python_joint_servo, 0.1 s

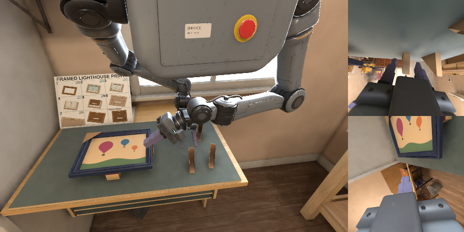R joints 5 26 -102 124 16 -40 91, 18 162 202, 4 84 -54, -10 -54 -84, 0. L joints 52 2 -111 78 -74 15 159, 115 -13 67, -76 3 -65, -11 -99 9, 50. Torso joints 706. Base. Camera -423 144 598, 82 -14 -55, -18 -98 -2
right.servo_j([0.079, 0.458, -1.785, 2.162, 0.273, -0.691, 1.585])
right.gripper.move(0.000)
left.servo_j([0.912, 0.026, -1.934, 1.367, -1.287, 0.261, 2.767])
left.gripper.move(0.050)
torso.move(0.706)
base.move(0.000, 0.000, 0.000)

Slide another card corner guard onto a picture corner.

right.servo_j([0.073, 0.460, -1.787, 2.165, 0.279, -0.682, 1.587])
left.servo_j([0.943, -0.076, -2.009, 1.324, -1.297, 0.282, 2.835])
